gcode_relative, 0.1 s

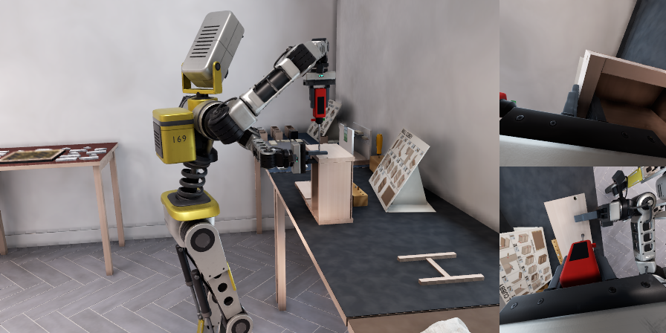R 479 -27 1229, 0 -1 -100, -97 26 0, 42. L 467 -86 1044, 96 -29 1, 0 -1 -100, 16. Base. Camera -369 -1477 1432, 35 90 -25, 93 -37 -3

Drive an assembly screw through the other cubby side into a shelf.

T1 G91 G1 X-0.4 Y-0.1 Z-0.6 A0.0 B0.0 C0.0 S32.0
T2 G91 G1 X0.0 Y0.0 Z0.0 A0.0 B0.0 C0.0 S0.0
